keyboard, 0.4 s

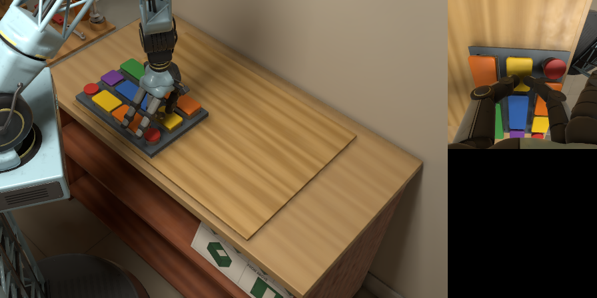R -157 1149 1154, 1 100 0, -68 1 -73, 5, tips 0 -17 176, 30 128 154, 0 11 178, -30 127 155. Base. Camera 1243, 1 75 66, 100 -2 0

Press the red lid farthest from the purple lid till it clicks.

> a29 f4 s56
